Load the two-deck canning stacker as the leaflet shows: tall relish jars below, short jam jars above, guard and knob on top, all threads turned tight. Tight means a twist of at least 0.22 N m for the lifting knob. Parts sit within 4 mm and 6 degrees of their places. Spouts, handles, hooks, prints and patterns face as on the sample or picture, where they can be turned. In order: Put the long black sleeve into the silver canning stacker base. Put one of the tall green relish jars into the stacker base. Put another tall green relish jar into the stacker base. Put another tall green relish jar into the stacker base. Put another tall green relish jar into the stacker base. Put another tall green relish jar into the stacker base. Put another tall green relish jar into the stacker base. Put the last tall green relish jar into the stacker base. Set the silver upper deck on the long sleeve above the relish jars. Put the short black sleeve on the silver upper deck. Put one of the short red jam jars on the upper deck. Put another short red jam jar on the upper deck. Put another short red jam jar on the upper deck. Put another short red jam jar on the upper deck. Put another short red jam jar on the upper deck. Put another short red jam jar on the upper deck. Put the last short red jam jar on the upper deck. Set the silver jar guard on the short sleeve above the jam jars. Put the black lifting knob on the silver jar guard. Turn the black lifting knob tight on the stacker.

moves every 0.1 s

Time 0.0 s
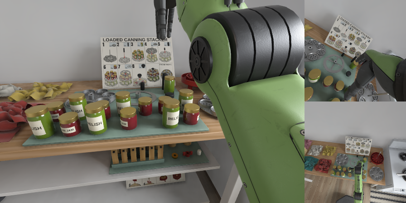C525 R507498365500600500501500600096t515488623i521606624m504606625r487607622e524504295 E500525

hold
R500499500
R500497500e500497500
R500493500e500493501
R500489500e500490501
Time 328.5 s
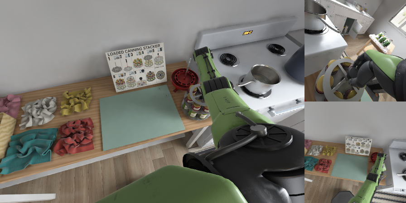C557 R580664381497600508565508424034t516522625i524571625m506570625r490541557e555597324 E475557

R499500500502513499500t499500500i500499500m500500499r500499501
R500500500501498500500t499499500i500502500m500502500
R500500501499482502500t500498500i500503500m500503500
R501500501499469502500t500497500i500504500m500504500
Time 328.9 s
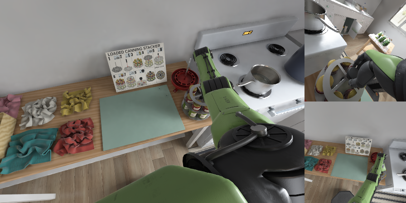C557 R580664381495600507572508431039t516520625i524574625m506573624r490540559e555596325 E475557

R502500501500461501500t500492499i500507500m500508500r500500502
R502501500502455499500t500494499i499506500m500506500r500500505
R501500500503449497500i499503500m500503501r500500505
R499500500501445495500m500501501r500500505
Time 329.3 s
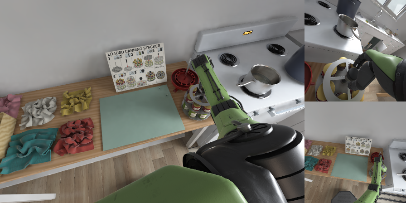C557 R580664381494600505599506490051t515513624i524580625m506579625r490540563e565609309 E475557

R498499501497443493500t500501500
R496500502493444491500
R496500503489447488500
R496501503488453487500t499505500i500495500m500495500r500500501
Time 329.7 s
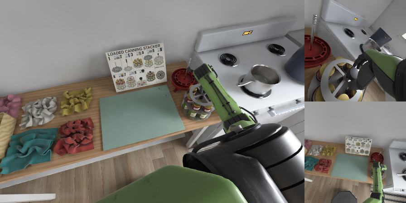C557 R580664381509599493578497563050t516514624i524579625m506579625r490540565e575613297 E475557

R497501502490462488500
R497501501493472491500t500505500i500495500m500495500
R498500500497486495500t500504500i500495500m500495500
Rt500504500i500496500m500495500
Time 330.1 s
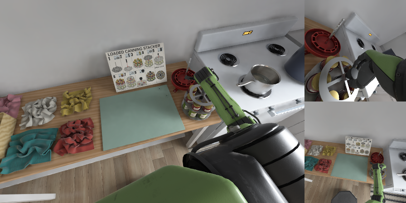C557 R580664381523597490553496585038t515520624i524573625m506573626r490540566e578613294 E475557

R499501500i500501500m500495500
R499501500501505502500t500504500i500501500m500500499
R500500499504516506500i500497500m500497499r500500499
R502500499507528510500t502510498i499493499m500494498r500500497
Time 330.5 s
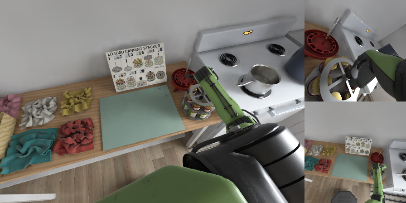C557 R580664381516598491565496576036t514522624i524573626m507573625r490540566e577613294 E475557

R503500499510539512500t502515496i499490498m499489497
R502500498511546513500r500500497
R502499497510552511500t502516496i499491498m500490497r500500497
R501500498507556509500m500490498r500500497
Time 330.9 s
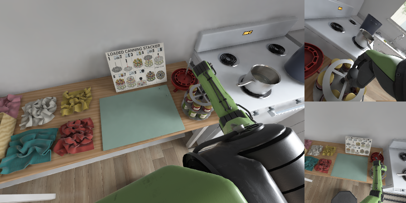C557 R580664381497600502598503519034t515523624i524571625m506571624r490540562e572612300 E475557

R500500499503558507500m500491498r500500497
R499500499499555505500t501517496r500501497
R499500500498549503500
R498500500498543502500r500501498
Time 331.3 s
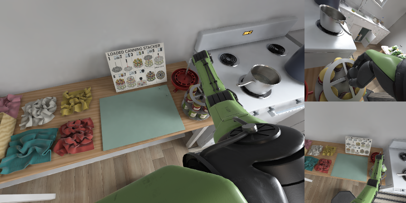C557 R580664381494600506584508447034t515522624i524571625m506570624r490541558e561605316 E475557

R498499500500537500500
R498499500502531499500t500514497i499495499m500494499
R499500500502519499500t500505499i500498500m500498500
R499500500502508499500t500499500i500501500m500501500r500500501
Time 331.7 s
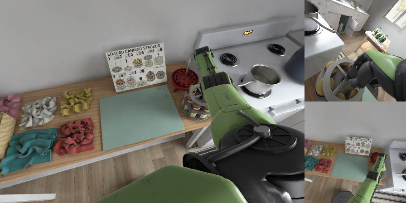C557 R580664380498600508560508420035t516521624i524571625m506570625r490541557e554593327 E475557

R499500500501502500500t500498500i500502500m500502500
Rt500497500i500503500m500504500
Rt499496500i500504500m500505500
Rt499495500i500507500m500507500r500499503
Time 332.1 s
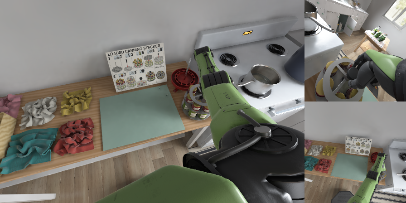C557 R580664381498600509559508420043t516517624i524575625m506575625r490541558e553593328 E475557

Ri500505500r500499505
Rr500499506
R501499500
Rr500500503
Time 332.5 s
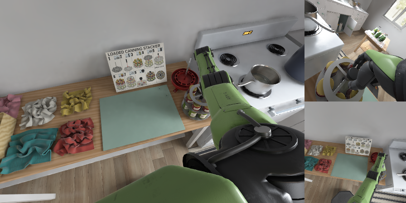C557 R580664381498600509559509420050t515514624i524579625m506579625r490540565e553593328 E475557

hold
hold
R500499501499487501500
R501500501498473501500
R501500499499464500500
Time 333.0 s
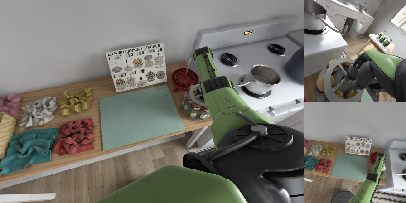C557 R580664381495600507572508431050t515514624i524579625m506579625r490540566e556598323 E475557

R501500499501459499500
R501500499502453498500
R499500500502447496500
R498499501499443494500
